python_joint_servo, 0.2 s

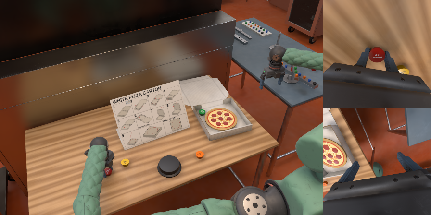R joints 106 47 -102 95 101 -88 44, 829 -272 1020, 0 0 -100, 5 -100 0, 110. L joints 109 91 -118 100 88 -81 56, 597 750 835, 0 0 -100, 74 -67 0, 42. Torso joints 587. Base. Camera -331 587 2023, 75 -12 -65, -22 -97 -6
right.servo_j([1.848, 0.822, -1.782, 1.661, 1.756, -1.544, 0.770])
right.gripper.move(0.110)
left.servo_j([1.900, 1.593, -2.057, 1.738, 1.535, -1.410, 0.982])
left.gripper.move(0.042)
torso.move(0.587)
base.move(0.000, 0.000, 0.000)

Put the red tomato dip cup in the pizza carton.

left.servo_j([1.904, 1.595, -2.051, 1.740, 1.535, -1.419, 0.981])
left.gripper.move(0.040)
